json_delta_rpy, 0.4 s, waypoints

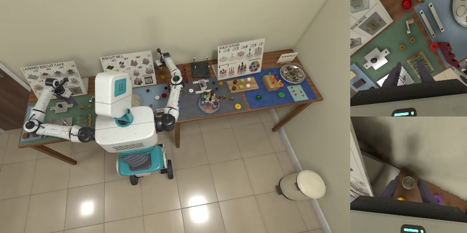R 763 -255 884, 50 19 -85, 35 -94 0, 64. L 420 461 962, 0 0 -100, -42 -91 0, 52. Base. Camera -426 -228 2175, 45 -5 -89, -15 -99 -2

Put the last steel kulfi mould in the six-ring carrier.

{"right": {"position": {"x": 0.0, "y": -1.4, "z": -6.0}, "rotation": {"roll": -0.1, "pitch": -0.4, "yaw": -0.2}, "grip": 0.19}, "left": {"position": {"x": -0.2, "y": 0.1, "z": 0.1}}}
